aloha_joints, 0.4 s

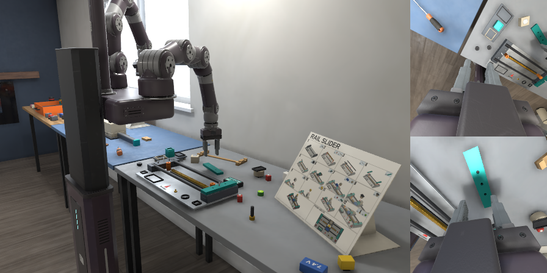R joints -27 74 10 73 -1 23 -41, 461 17 94, 0 -1 -100, 94 -35 0, 48. L joints 34 -2 32 115 0 36 -14, 301 351 387, 0 0 -100, 35 -94 0, 32. Torso joints 908. Base. Camera -503 -1185 567, 59 77 -24, 79 -61 -1
[0.595, -0.037, 0.552, 2.003, 0.008, 0.621, -0.247, 0.34, -0.477, 1.298, 0.178, 1.274, -0.019, 0.396, -0.720, 0.51, 0.908, 0.000, 0.000, 0.000]

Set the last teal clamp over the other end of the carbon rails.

[0.595, -0.038, 0.552, 2.005, 0.009, 0.621, -0.249, 0.34, -0.509, 1.489, 0.097, 1.038, 0.004, 0.511, -0.853, 0.51, 0.909, 0.000, 0.000, 0.000]
